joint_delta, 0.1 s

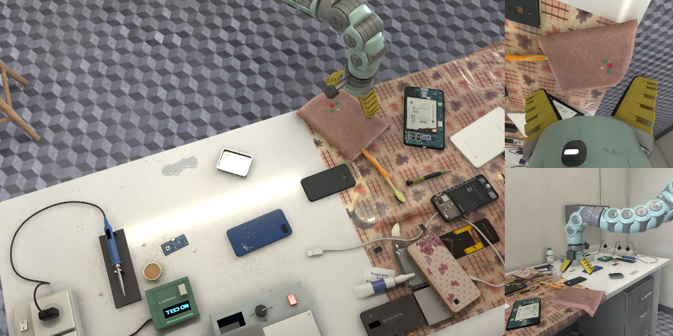R joints -39 13 -26 14 -38 -35 87, 373 395 115, -1 -1 -100, -35 -94 1, 87. Torso joints 670. Camera 1085 454 1140, -39 -18 -91, -42 91 1

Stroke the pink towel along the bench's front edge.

R501500501499503501501500 T475
